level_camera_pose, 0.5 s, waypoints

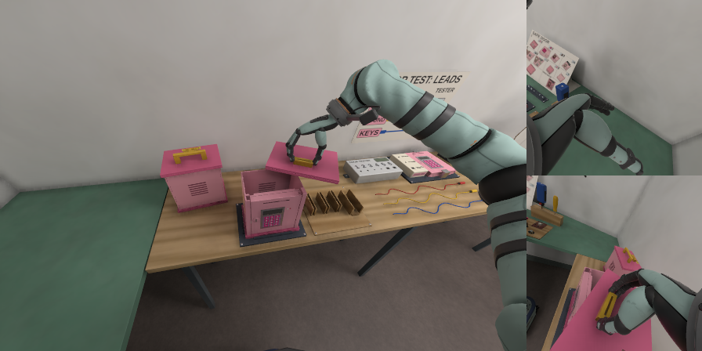R 109 260 357, -8 96 -25, -95 1 32, 42, tips 10 12 104, 20 66 105, 6 67 105. L -482 117 111, -59 50 64, 55 -33 77, 81, tips 13 10 103, 18 -89 104, 3 -89 105. Base. Head -10 32. Camera 528, 2 67 75, 100 -3 0
R527565339492596475405501532042t500500500i500500500m500500500 L380529278441550564555467577081t500500500i500500500m500500500 B500500500 E500500

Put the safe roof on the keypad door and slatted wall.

R514562335501597475400501499027t503528493i499486497m499485496
